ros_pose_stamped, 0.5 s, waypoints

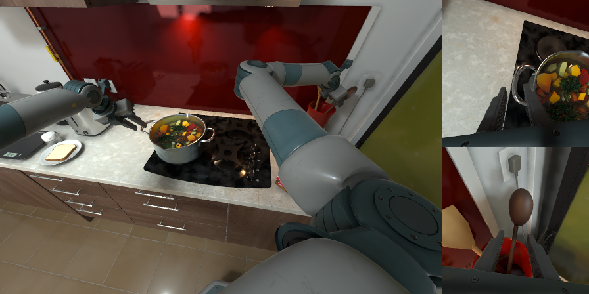R 401 -942 216, -5 -76 -64, -95 23 -20, 46. L 813 -96 174, 34 -43 -84, -44 -86 26, 34. Camera 125 -51 616, 59 -42 -70, -58 -82 0
right_pose: {position: {x: 0.4009, y: -0.9421, z: 0.2165}, orientation: {x: 0.526, y: -0.738, z: 0.326, w: 0.269}}
right_gripper: {position: 0.0460}
left_pose: {position: {x: 0.8131, y: -0.0959, z: 0.1745}, orientation: {x: 0.939, y: -0.195, z: 0.219, w: 0.182}}
left_gripper: {position: 0.0341}

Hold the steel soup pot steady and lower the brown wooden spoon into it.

right_pose: {position: {x: 0.4009, y: -0.9665, z: 0.1965}, orientation: {x: 0.527, y: -0.738, z: 0.325, w: 0.269}}
left_pose: {position: {x: 0.8222, y: -0.1072, z: 0.1525}, orientation: {x: 0.938, y: -0.194, z: 0.221, w: 0.182}}
left_gripper: {position: 0.0343}
